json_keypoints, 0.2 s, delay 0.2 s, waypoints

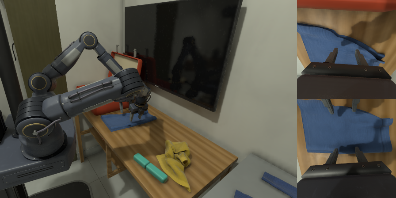R 542 37 54, -4 34 -94, 99 11 0, 54. L 526 166 53, 1 -9 -100, 99 11 0, 56. Base. Camera 157 -807 581, 45 80 -39, 88 -47 6
{"right": {"points": [546.7, -4.1, 166.4, 505.0, 32.9, 53.9, 578.9, 41.4, 53.8]}, "left": {"points": [525.2, 176.6, 172.3, 564.2, 170.7, 52.7, 488.4, 162.1, 52.8]}, "base": [0.0, 0.0, 0.000]}

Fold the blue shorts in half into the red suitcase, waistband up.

{"right": {"points": [546.9, -2.5, 156.3, 505.4, 34.4, 43.6, 579.3, 42.5, 43.6]}, "left": {"points": [525.1, 176.6, 162.0, 564.3, 170.6, 42.4, 488.4, 162.3, 42.3]}, "base": [0.3, 0.9, 0.000]}
